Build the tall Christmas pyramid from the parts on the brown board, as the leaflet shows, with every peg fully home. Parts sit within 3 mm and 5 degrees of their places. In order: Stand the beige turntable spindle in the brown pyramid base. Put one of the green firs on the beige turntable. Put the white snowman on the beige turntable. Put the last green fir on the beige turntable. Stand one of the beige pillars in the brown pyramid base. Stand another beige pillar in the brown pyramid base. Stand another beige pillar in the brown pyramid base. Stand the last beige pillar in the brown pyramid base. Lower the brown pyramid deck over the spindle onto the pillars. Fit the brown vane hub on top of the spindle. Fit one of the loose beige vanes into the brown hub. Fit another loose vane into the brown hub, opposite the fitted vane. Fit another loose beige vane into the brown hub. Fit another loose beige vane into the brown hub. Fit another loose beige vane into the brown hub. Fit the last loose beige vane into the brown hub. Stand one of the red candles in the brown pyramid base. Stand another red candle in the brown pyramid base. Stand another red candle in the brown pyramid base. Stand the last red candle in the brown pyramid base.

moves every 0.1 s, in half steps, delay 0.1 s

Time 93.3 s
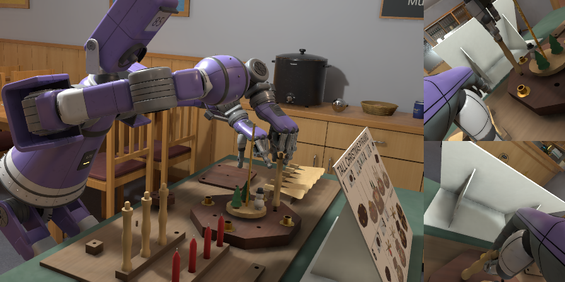C515 R549578512501600499569498427007t515531625i515562626m507544565r490542557e472537484 L538597555517597481435526572072t515512623i515394624m506456574r490460566e500563656

R502510499
R500510500
R500510500
R500510500
R500512500
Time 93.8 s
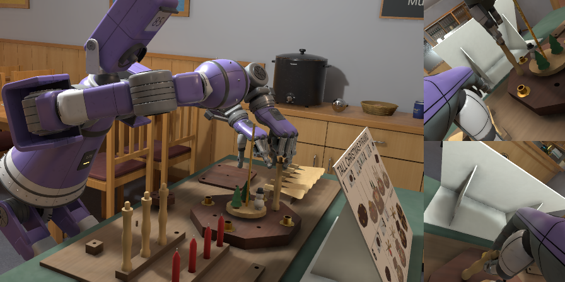C515 R549581512501600499569498427007t515531625i515562626m507544565r490542557e472538483 L538597555517597481435526572072t515512623i515394624m506456574r490460566e500563656

R500510500
hold
hold
Rt500504499i500496499
Rt500501500i500499500
Rt500499500i500501500
